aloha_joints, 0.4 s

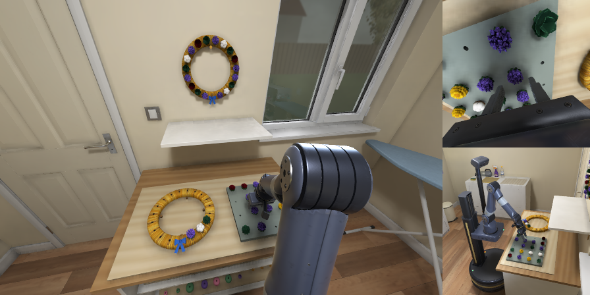R joints 19 24 107 13 31 -29, 472 -112 87, 34 0 -94, -1 100 0, 54. Torso joints 420. Base. Head -10 30. Camera 30 137 691, 85 -15 -50, -17 -98 0
[0.325, 0.419, 1.866, 0.222, 0.538, -0.504, 0.49, 0.420, 0.000, 0.000, 0.000, -0.175, 0.524]

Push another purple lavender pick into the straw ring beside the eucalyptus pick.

[0.323, 0.476, 1.885, 0.252, 0.466, -0.538, 0.41, 0.421, 0.000, 0.000, 0.000, -0.175, 0.524]
